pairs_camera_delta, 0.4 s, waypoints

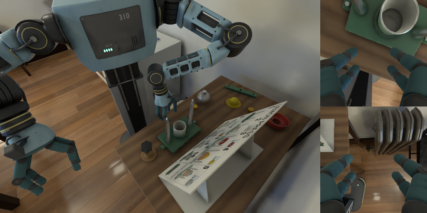R -253 165 364, 36 87 34, -81 47 -36, 69, tips 19 -43 131, 19 42 131, -19 43 131, -19 -42 131. L 40 36 712, 26 74 63, -50 66 -57, 53, tips 19 35 131, 19 -35 131, -19 -34 131, -19 34 131. Base. Camera 620, -7 -68 -73

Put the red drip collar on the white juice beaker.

R: position x=+1 y=+0 z=+0 rotation rx=+0.0 ry=-0.1 rz=+0.1 grip=-1 thumb thumb_x=+0 thumb_y=+0 thumb_z=+0 index index_x=+0 index_y=+1 index_z=+0 middle middle_x=+0 middle_y=+0 middle_z=+0 ring ring_x=+0 ring_y=-1 ring_z=+0 | L: position x=+35 y=-24 z=+43 rotation rx=+5.1 ry=-32.8 rz=-4.3 grip=+4 thumb thumb_x=+0 thumb_y=+2 thumb_z=+0 index index_x=+0 index_y=-1 index_z=+0 middle middle_x=+0 middle_y=-1 middle_z=+0 ring ring_x=+0 ring_y=+2 ring_z=+0
